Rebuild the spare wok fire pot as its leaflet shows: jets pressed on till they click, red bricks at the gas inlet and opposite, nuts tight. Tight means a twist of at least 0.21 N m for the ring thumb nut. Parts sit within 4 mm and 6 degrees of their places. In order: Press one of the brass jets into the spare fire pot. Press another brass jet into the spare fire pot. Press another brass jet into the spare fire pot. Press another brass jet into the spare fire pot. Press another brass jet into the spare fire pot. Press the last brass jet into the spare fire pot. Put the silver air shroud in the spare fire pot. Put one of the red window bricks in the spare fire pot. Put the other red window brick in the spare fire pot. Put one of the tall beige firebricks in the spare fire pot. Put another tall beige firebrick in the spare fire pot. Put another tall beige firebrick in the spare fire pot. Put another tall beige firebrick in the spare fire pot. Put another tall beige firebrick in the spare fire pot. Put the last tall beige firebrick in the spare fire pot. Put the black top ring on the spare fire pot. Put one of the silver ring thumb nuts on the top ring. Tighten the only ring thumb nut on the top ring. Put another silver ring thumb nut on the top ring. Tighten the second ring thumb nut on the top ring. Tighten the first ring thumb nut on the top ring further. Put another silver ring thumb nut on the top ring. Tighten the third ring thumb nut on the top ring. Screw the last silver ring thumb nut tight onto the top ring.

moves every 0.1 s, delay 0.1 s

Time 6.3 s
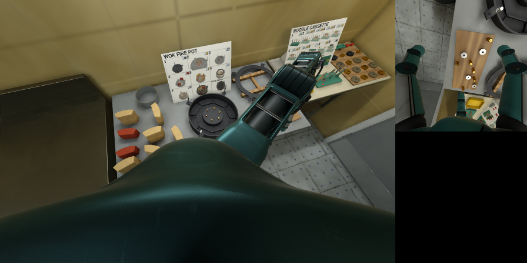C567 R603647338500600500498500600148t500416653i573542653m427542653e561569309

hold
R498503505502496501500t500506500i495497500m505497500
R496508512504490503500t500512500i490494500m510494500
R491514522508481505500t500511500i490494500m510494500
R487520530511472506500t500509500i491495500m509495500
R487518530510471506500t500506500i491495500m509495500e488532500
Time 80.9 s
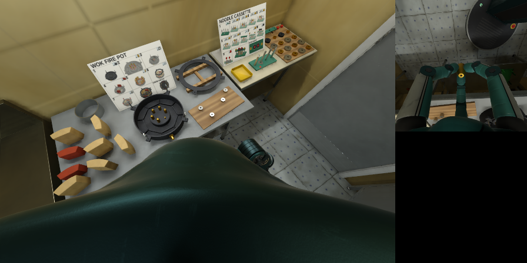C567 R566670279500600500400500507012t500486650i513507650m488507650e504645248

Ri480486486m519488487 B449500499
Ri480486486m519488487 B460500500
Ri480486486m519488487 B473500500
Ri480486486m519488487 B486500500
Ri480486486m519488487 B496500504
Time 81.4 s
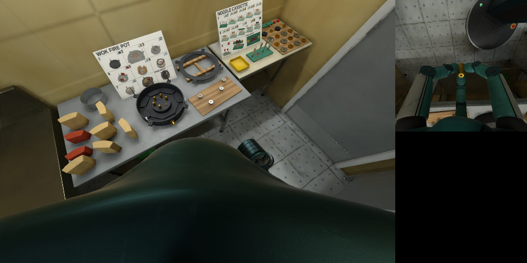C566 R566670279500600501400500507012t500486650i513507650m488507650e504646247

Ri480486486m519488487 B501500513
Ri481486486m519488487 B501500525
Ri481486486m519488487 B500500536
Ri481486486m518488487 B500500547
R499499499i481486486m518488487 B500500557
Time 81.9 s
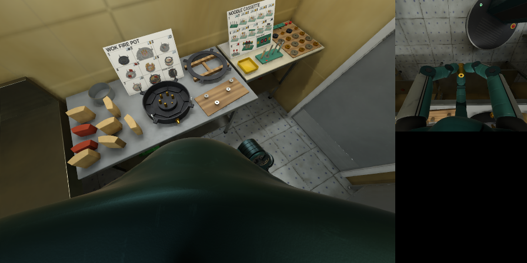C567 R566670279500600500400500507012t500486650i513507650m488507650e504645244

Ri481485486m518488487 B500500565
Ri481485486m518488487 B500500571
Ri481485486m518488487 B500500577
Ri481485486m518487487 B500500581
Ri481485486m518487487 B500500582
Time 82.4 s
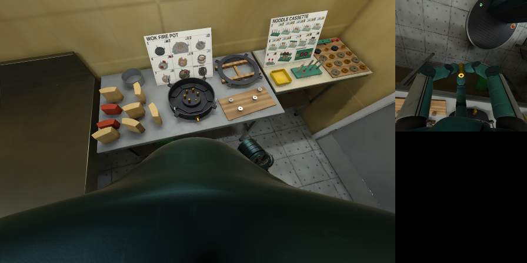C567 R566670279500600500400500507012t500486650i513507650m488507650e504645244

Ri481485486m518487487 B500500582
Ri481485486m518487487 B500500581
Ri481485486m518487487 B500500578
Ri481485486m518487487 B500500572
Ri481485485m518487487 B500500565
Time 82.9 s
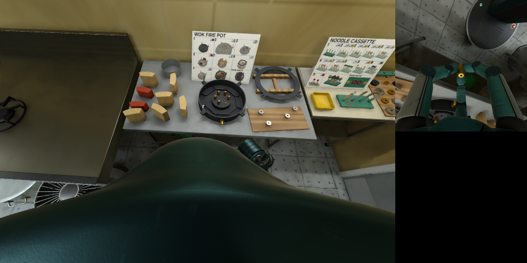C567 R566670279500600500400500507012t500486650i513507650m488507650e504645244

Ri481485485m518487487 B500500557
Ri481485485m518487487 B500500548
Ri481485486m518487487 B500500538
Ri481485486m518487487 B500500526
Ri481484486m518487488 B500500514
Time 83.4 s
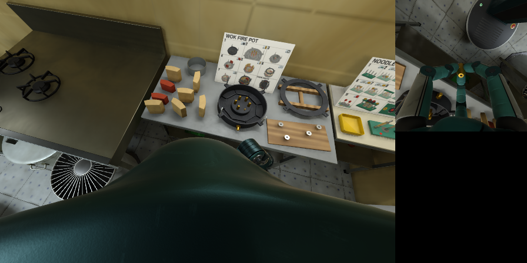C567 R566670279500600500400500507012t500486650i513507650m488507650e504645245

R501500499i481484486m518487488 B503500504
Ri481484486m518487487 B510500499
Ri481484486m518487487 B521500499
Ri481484486m518487487 B533500499
Ri481484486m518487487 B544500500
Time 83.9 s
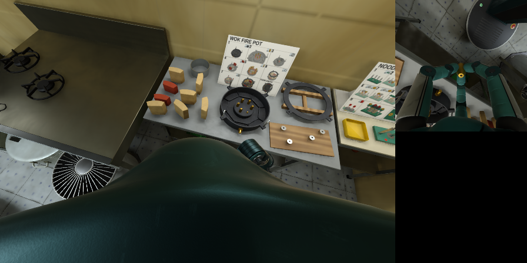C566 R566670280500600501400500507012t500486650i513507650m488507650e504646245

Ri481484486m518487487 B552500500
Ri481484486m518487487 B559500500
Ri481484486m518487487 B565500500
Ri481484485m518487487 B568500500
Ri481484485m518487487 B569500500
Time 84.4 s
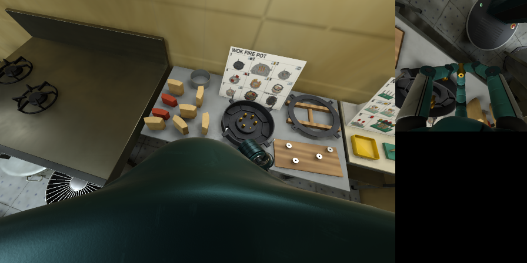C567 R566670279500600500400500507012t500486650i513507650m488507650e504646242

Ri481484485m518487487 B569500500
Ri481484485m518487487 B567500500
Ri482484485m518487487 B562500500
Ri482484485m518487487 B555500499
Ri482484485m518487487 B547500499
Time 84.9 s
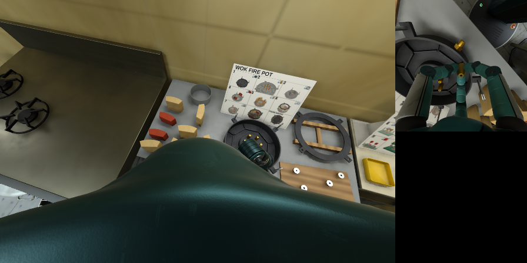C567 R566670278500600500400500507012t500486650i513507650m488507650e504645241

Ri482484486m518487487 B537500500
Ri482484486m518487487 B527500500
Ri482484486m518487487 B515500500
Ri482484486m518486487
Ri482484486m517486487
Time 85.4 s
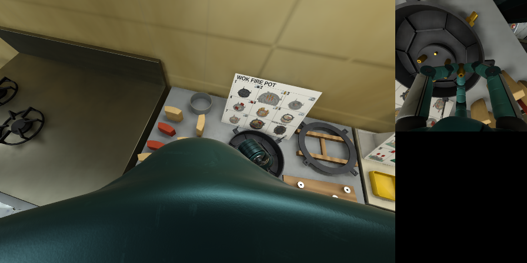C567 R566670278500600500400500507012t500486650i513507650m488507650e504645243

Rt500516491i482484486m517486487
Ri482484486m517486487
Ri482484486m517486487
Ri482484486m517486487
Ri482484485m517486487
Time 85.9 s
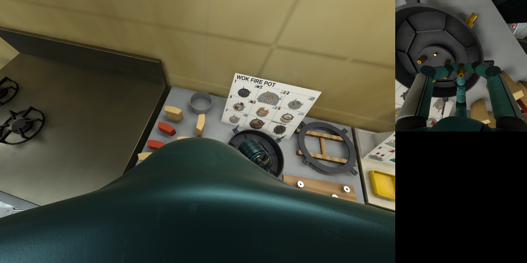C567 R566670279500600500400500507012t500486650i513507650m488507650e504645244

Ri482484485m517486487
Ri482484486m517486487
Ri482483486m517486487
Ri482483486m517486488
R504501502i482483486m517486488
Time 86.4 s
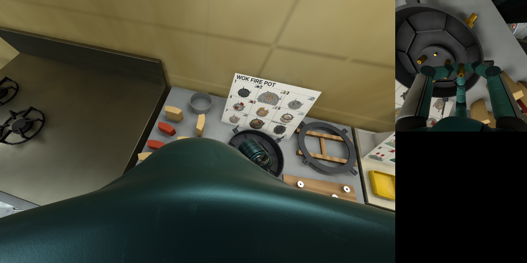C567 R566670279500600500400500507012t500486650i513507650m488507650e504645245

R510503503i482483486m517486488
R519507507i482483486m517486488
R527510510500501501500i482483486m517486488
R531511512t500517490i480482484m519485486
R531511511t500520488i477481481m522484483
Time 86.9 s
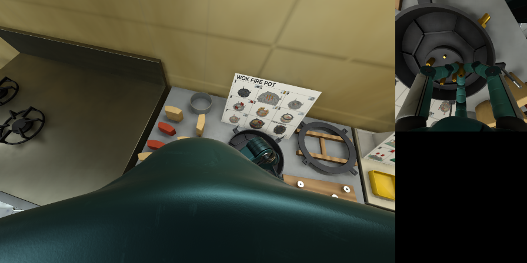C567 R575673282499600500400499508012t500486650i513507650m488507650e509645248

R524509509501501500500t500523485i474479477m525482479
R516505506t500524485i473479476m526481478
R508502503i473479476m526481478
Ri473479476m526481478
Ri473479476m526481478
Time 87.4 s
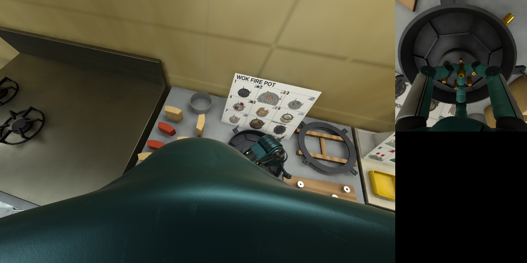C567 R584677286499600501400499509011t500486650i513507650m488507650e517644253

Rt500519489i478481482m521484484
Rt500516491i482483486m516486488
Ri482483486m516486488
Ri482483485m517486487
Ri482483485m517486487
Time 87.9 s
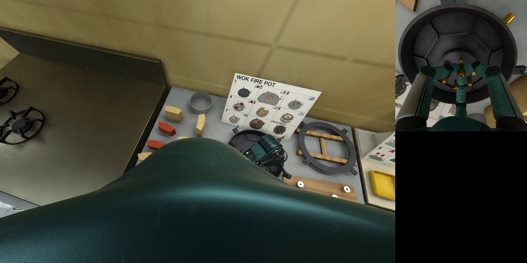C567 R584676285499600501400499509012t500486650i513507650m488507650e516644253

Ri482483486m517486488
Ri482483486m516486488
Ri482483486m516486488
R500504500500500499500i482483486m516486488
R499508500500500498500i482483486m516486488
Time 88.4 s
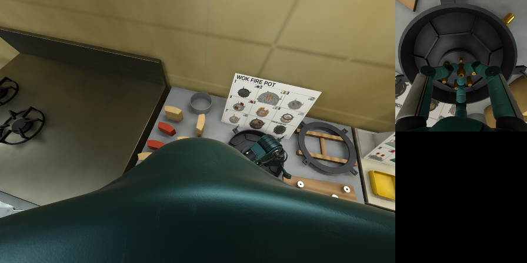C567 R584677285499600501400499509012t500486650i513507650m488507650e516644253

R499512500i482483486m516486488
R499514500i482483486m516486488
R500513500i482483485m516486488
R500511500i482483485m516486488
R500510500i482483486m516486488
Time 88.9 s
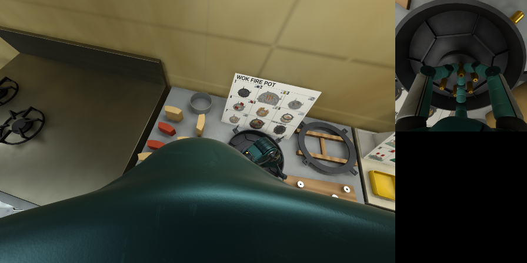C567 R584683286501600501400501509012t500486650i513507650m488507650e514645251

R500510499i482483486m516486488
R500510499i482483485m516486488
R500509500i482483485m516486488
R500506500i482483486m516486488
Rt500519489i479481483m520484485
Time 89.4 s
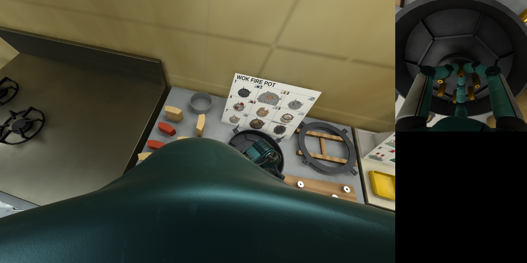C567 R584687286501600501400501509011t500486650i513507650m488507650e513645251

Rt500522487i476480480m523483482
Rt500524485i473478476m525481479
Ri473478476m525481479
R500501499i474478476m525481479
R500498499i474478476m525481479
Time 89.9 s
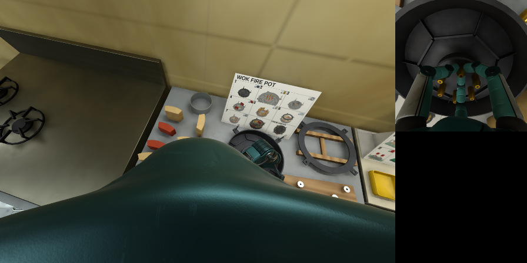C567 R584687286501600501400501509011t500486650i512507649m488507649e513645251

R500498499i474478476m525481479
Ri474478476m525481479
Ri474478476m525481479
Ri474478476m525481479
Rt500520488i477484482m521485484
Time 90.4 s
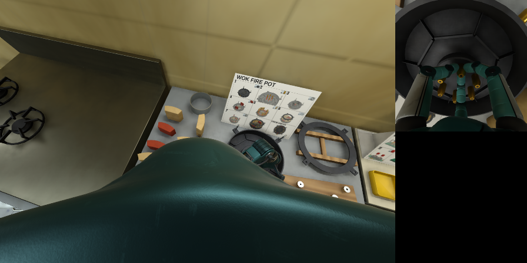C567 R584687285501600501400501509011t500486650i512507649m488507650e513645251

Rt500508496i491492494m509493495
R500499499t500499500i500500501m500500501
R500500499t500499500i501500500m499500500
Rt500499500i501501500m499501500
R500497500t500499500i501501499m499501499
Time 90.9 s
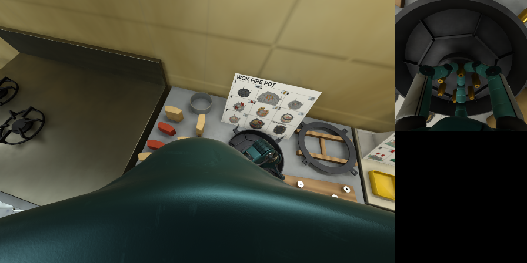C567 R584687285501600501400501509016t500484650i514508650m486508651e513645251

R499490500
R499479501500499500500t500499500m500500499
R498470503
R494466509500497500500t500498500i501501501m498501501
R489466515500494500500t500495501i504502502m496503502
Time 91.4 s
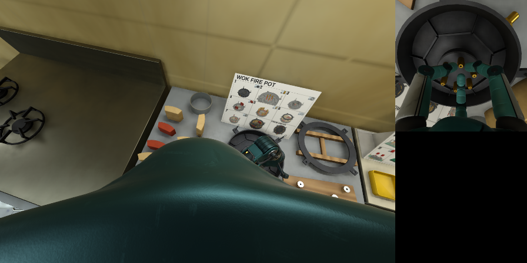C567 R584677286501600501400501508018t500482651i515509650m485508650e514645252

R482471525500491500500t500489501i510506502m490506502
R476478533499489501500t500485502i514508502m486508502
R470484540499487501500t500482501i516509501m484509501
R467489543500485501500t500482500i517510500m483510500
R466491545500484500500t500482500i517510500m483510500
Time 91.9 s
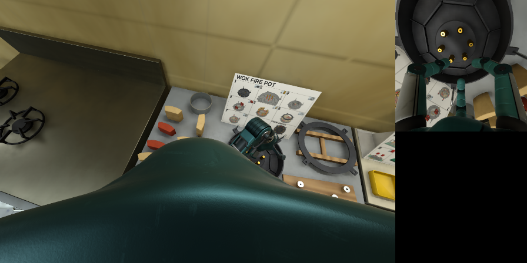C567 R574666300501600500400501492050t500466653i529517652m471517653e517644258

R467491545500484500500t500482500i517510500m483510500
R466491545500484501500t500482500i516509500m484509500
R466491546501484501500t500483500i516509500m484509500
R466493546501484501500t500483500i516509500m484509500
R466496545500484501500t500483500i516509500m484509500
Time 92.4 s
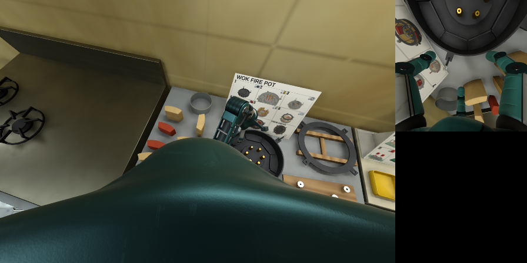C567 R554660325501600500408501461114t500434653i557533653m443533653e515641268

R466500545500484501500t500487500i514508499m486508499
R467503545501485501500t500492500
R467507545501485501500t500494500i504502500
R467509545501484500500
R466510545501484500500t500499500
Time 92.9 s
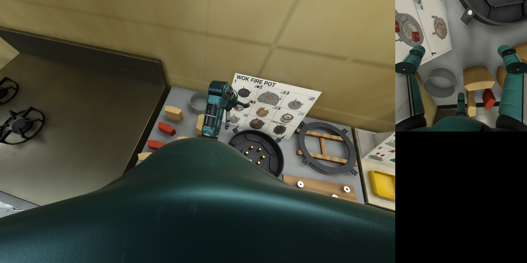C567 R537662349500600500423500437148t500415653i574542652m427542652e512637281

R466511545501484500500
R466511545501484501500
R467512544501485501500
R469513542501485500500
R472514539501486500500
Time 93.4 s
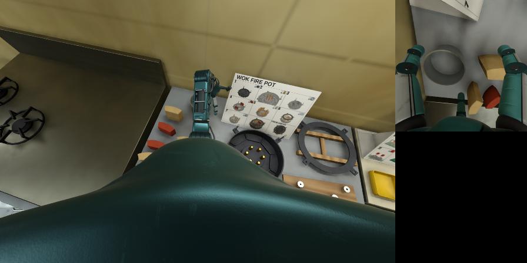C567 R519668372500600499443500418148t500415653i573542653m427542652e507630293

R478515531501489500500
R484514523501492501500
R491513513
R496509507501498500500
R499506502
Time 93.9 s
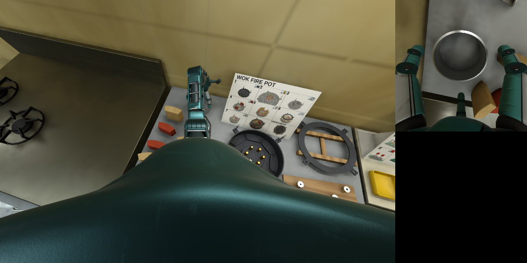C567 R510674384500600499457499410148t500415653i573542653m427542652e503623303

hold
hold
hold
hold
R501505500
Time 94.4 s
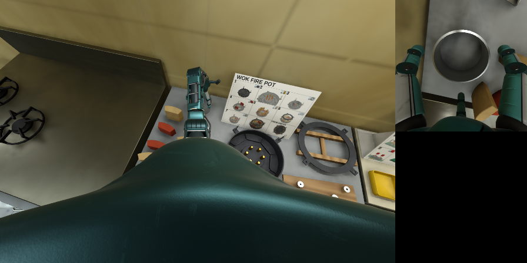C567 R509676385500600500457500410148t500415653i573542653m427542652e503623303

R501511500
R501518500
R501522500t500503500i497498500m503498501
R501520500t500509500i492496500m508495501
R500513500t500512500i490494500m511494500
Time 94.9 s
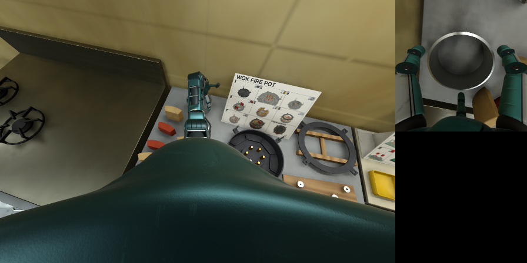C567 R510684385500600500457500410148t500418653i571541653m428541653e503623303

R500506500t500510500i491495500m509495500
Rt500503502i492496503m507496503
Rt500516505i474485505m526485506
R500501499500500501500t500531504i457475502m544475502
Rt500536502i452473499m548472499
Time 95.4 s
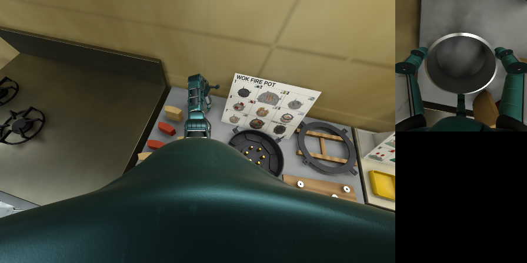C567 R510685385500600500457500410137t500423654i566538653m433539653e503623304

R500502500
R500497500
R500491499t500534502
R500478500
R500464501
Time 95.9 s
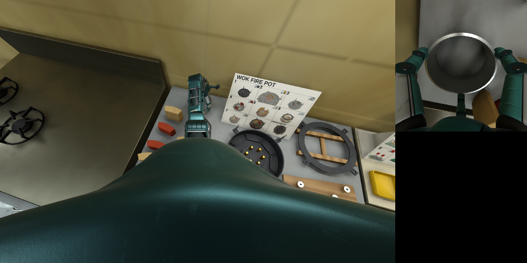C567 R510685384500600500457500410136t500424654i566538653m434538653e503623302

R500449501
R500443499
R502443498500501500500
R505449494500502500500
R511457487500505500500
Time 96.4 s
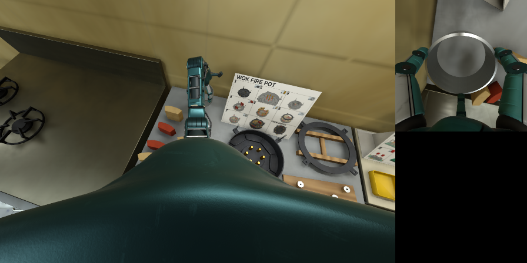C567 R510660384500600500456500410136t500424654i566538653m434538653e503621304

R517466479500507500500
R525477469500510500500
R531485462499512500500
R534491457499514500500
R535493456499515499500
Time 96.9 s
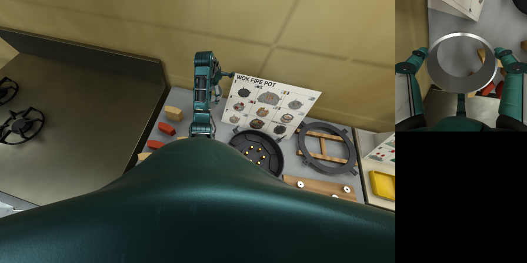C567 R522647370499600500443500418136t500424654i566538653m434538653e507625301

R536495455499515500500
R536494456500515500500
R537494457500515499500
R537494458501515499500
R537494459502515499500
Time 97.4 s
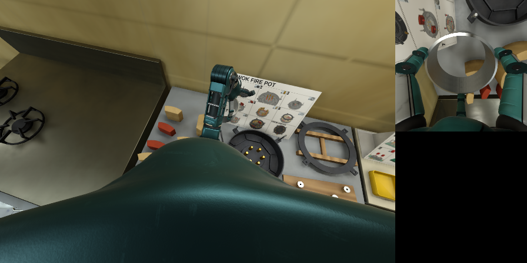C567 R540645348500600501423501436136t500424654i566538653m434538653e514632290

R538493460502515499500
R538492461502515499500
R539492460502515499500
R538493459501515499500
R538494457500515499500
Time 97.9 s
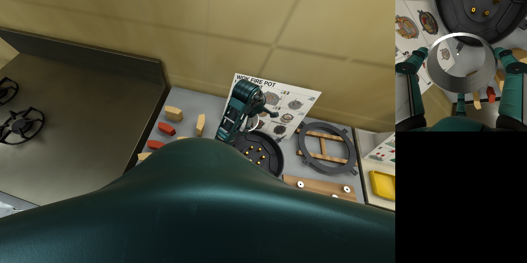C567 R560643327502600506409504459136t500424654i566538653m434538653e522636280

R537494455500514499500
R536495455500514499500
R532499459499513499500
R527505464499512499500
R520514472498509500500
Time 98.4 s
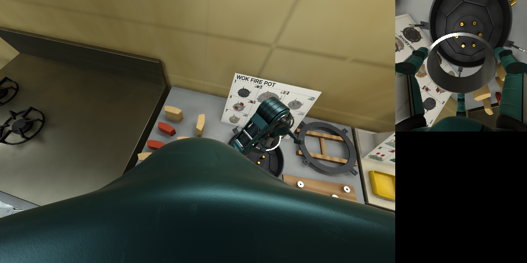C567 R578642306504600505402505483136t500424654i566538653m434538653e529637272

R512523478498506501500
R503532486498503502500
R498537492498502502500
R495535496498500502500
R495529497498500501500
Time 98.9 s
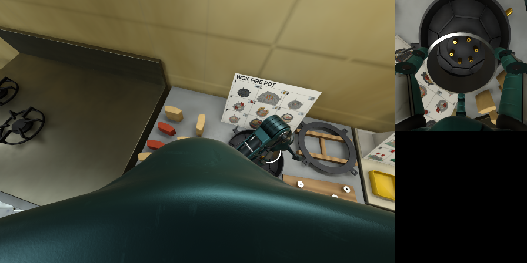C567 R582658297501600501400501492136t500424654i566538653m434538653e525641262

R497520498
R499512499
hold
hold
R499497500
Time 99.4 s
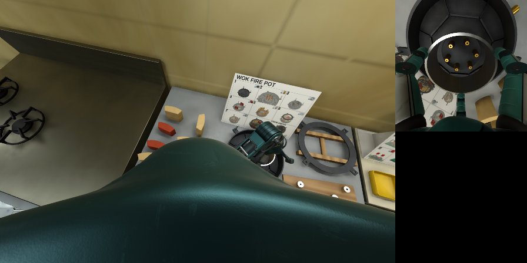C567 R581667296500600500400500491136t500424654i566538653m434538653e520643258

hold
hold
hold
hold
hold
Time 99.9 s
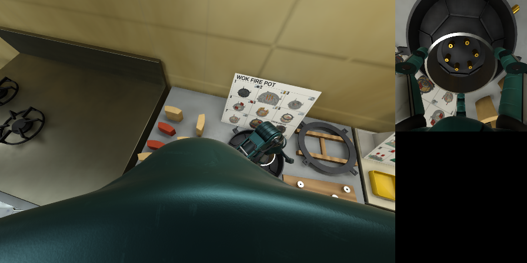C567 R581667296501600500400501491136t500424654i566538653m434538653e520643258

R500498499
R500501499
R500509499500500501500
R499517499
R499523499
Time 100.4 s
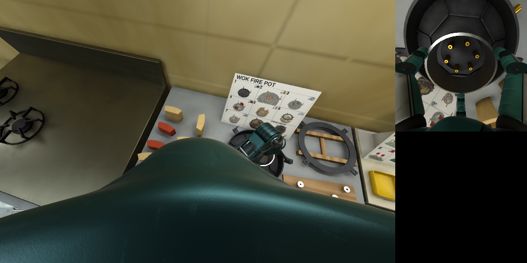C567 R581670296500600500400500491136t500424654i566538653m434538653e519643258

R499526499
R500524499
R499519499
R500511500
R500505500
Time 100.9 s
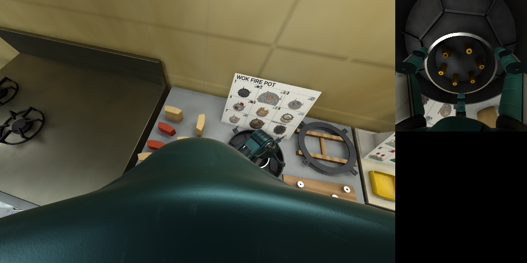C567 R581683296499600500400499491136t500424654i566538653m434538653e515644254

R500501500
hold
hold
R499500499t500517502i476486503m524486503
Rt500501500i500500501m500500501
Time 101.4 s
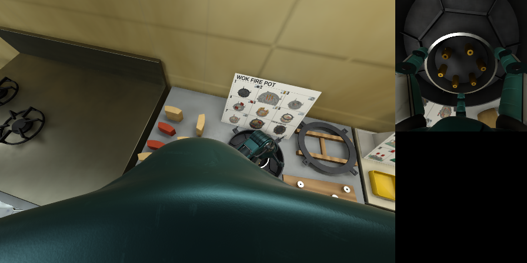C567 R581684296500600500400500491136t500424654i566538653m434538653e515644254

R499499499t500499500i501500500m499500500
R499498500t500499500i501501500m499501500
R499493500t500499500i501501500m499500500
R499487500t500499501i502501501m499501501
R499478500500499500500t500495500i504502500m497502500
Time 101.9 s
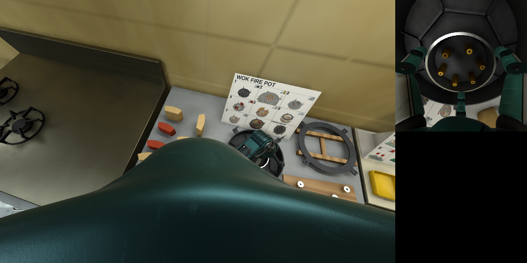C567 R581683296500600500400500491142t500420653i568539653m431540653e515644254

R497471501
R490467504500497500500i502501499m498501499
R480469506500495500500t500503499i499499499m501499499
R469476511500493500500t500509499i494496499m506497499
R460485514499491501500t500512500i490494500m510494500
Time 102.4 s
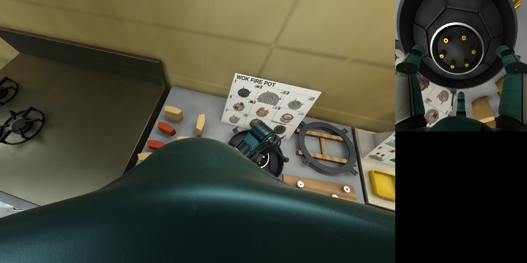C567 R577669297500600500401500487148t500416653i571541653m429541653e517644256

R453493517499489501500t500511500i490494500m510494500
R449497518500487501500t500508500i490494500m510494500
R446499519500487501500t500505500i490494500m510494500
R445499519500487501500t500505500i490494500m510494500
R445499519500487501500t500506500i490494500m510494500
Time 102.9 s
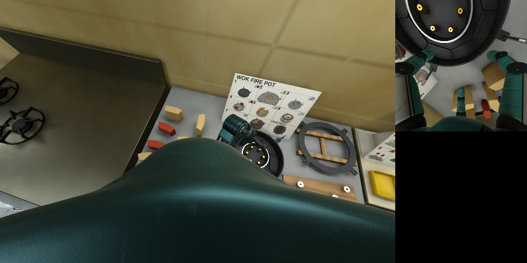C567 R550664307501600499406500466112t500433653i554531653m446531653e509645254

R445500519501487501500t500507500i490494500m510494500
R444500518501487501500t500508500i490494500m510494500
R444499518500487501500t500509500i496498500m504498500
R444499518500487501500t500509500i496498500m504498500
R444499518500487501500t500509500i497498500m503498500
